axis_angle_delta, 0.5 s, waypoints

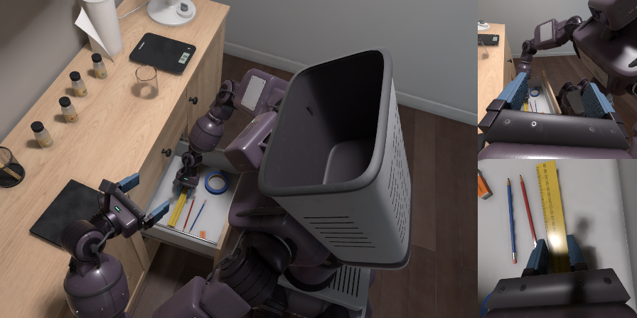R 581 -205 391, 0 58 -82, 100 0 0, 33. L 511 142 1060, -40 -90 -17, -91 41 0, 94. Camera 265 480 1835, 8 -55 -83, -95 -29 10

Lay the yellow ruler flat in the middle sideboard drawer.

right position: 0.2 0.0 -1.9; rotation: -0.55 -0.63 -0.54 0.3; gripper: 2.3
left position: 0.0 0.0 0.0
